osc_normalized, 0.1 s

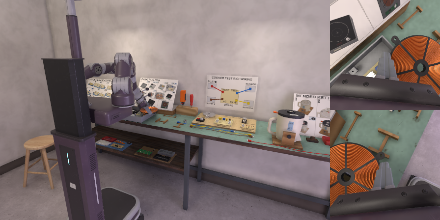R 512 -95 82, 31 -47 -83, -81 -59 3, 0. L 656 11 92, 37 -43 -82, -79 -62 -4, 0. Base. Camera -791 -884 575, 85 43 -29, 45 -90 -1

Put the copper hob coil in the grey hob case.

[0.018, 0.111, -0.001, 0.000, 0.000, 0.000, 1.00, 0.017, 0.113, 0.001, 0.000, 0.000, 0.000, 1.00, 0.000, 0.000, 0.000]
